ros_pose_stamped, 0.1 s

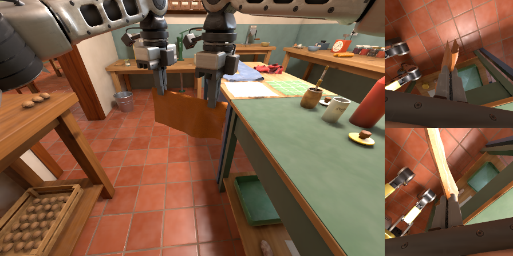R 470 -32 953, -1 0 -100, 89 -46 -1, 2. L 548 119 953, 0 0 -100, 88 -47 0, 2. Base. Head 3 36. Camera 128 4 1114, 81 4 -58, 5 -100 0
right_pose: {position: {x: 0.4704, y: -0.0318, z: 0.9529}, orientation: {x: -0.854, y: -0.520, z: 0.002, w: 0.002}}
right_gripper: {position: 0.0019}
left_pose: {position: {x: 0.5478, y: 0.1192, z: 0.9528}, orientation: {x: -0.856, y: -0.516, z: 0.002, w: 0.000}}
left_gripper: {position: 0.0019}
base: {forward: 0.0000, left: 0.0000, turn_left: 0.000}
head: {pan: 0.050, tilt: 0.620}

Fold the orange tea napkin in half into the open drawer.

right_pose: {position: {x: 0.4701, y: -0.0318, z: 0.9529}, orientation: {x: -0.854, y: -0.520, z: 0.002, w: 0.002}}
right_gripper: {position: 0.0016}
left_pose: {position: {x: 0.5479, y: 0.1187, z: 0.9528}, orientation: {x: -0.856, y: -0.516, z: 0.002, w: 0.000}}
left_gripper: {position: 0.0000}
base: {forward: 0.0000, left: 0.0000, turn_left: -0.107}
